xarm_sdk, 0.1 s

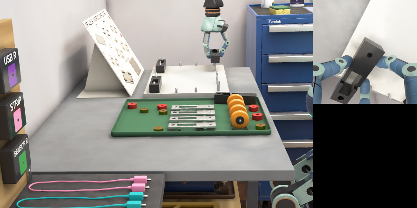R 392 -195 843, 1 0 -100, 99 12 1, 42, tips 0 -31 147, 24 14 146, -24 14 146. Base. Camera 208 1843 1238, 19 -94 -28, -98 -19 -4
arm.set_servo_cartesian([392.3, -195.3, 843.2, 179.5, 0.3, 96.6])
arm.set_gripper_position(253)
arm.move_thumb(0.0, -31.5, 147.0)
arm.move_index(24.3, 14.3, 146.3)
arm.move_middle(-24.0, 13.9, 145.9)
base.move(0.0, 0.0, 0.0)

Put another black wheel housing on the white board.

arm.set_servo_cartesian([392.3, -195.3, 837.2, 179.5, 0.3, 96.6])
arm.set_gripper_position(163)
arm.move_thumb(0.0, -22.5, 144.6)
arm.move_index(23.3, 9.2, 145.5)
arm.move_middle(-22.7, 8.1, 144.8)
base.move(0.0, 0.1, 0.0)
